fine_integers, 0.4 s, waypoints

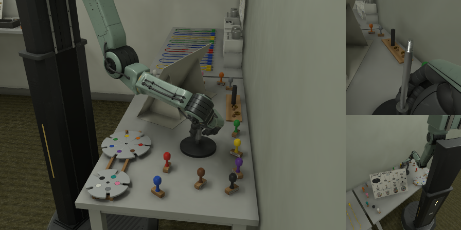R 487 86 74, -46 18 -87, 37 93 0, 28, tips 19 33 148, 31 80 149, 8 80 149, -13 48 79. Base. Camera 956 -895 728, -45 76 -47, 86 51 0
48738,8641,7419,-4930,-25818,-1240,2825,1939,3261,14812,3105,7963,14944,791,8030,14933,-1343,4843,7937,0,0,0

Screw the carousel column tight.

48942,8789,7651,3689,-25945,1058,2860,1942,3182,14811,3107,7965,14942,788,8092,14935,-1345,4792,7981,3,0,1
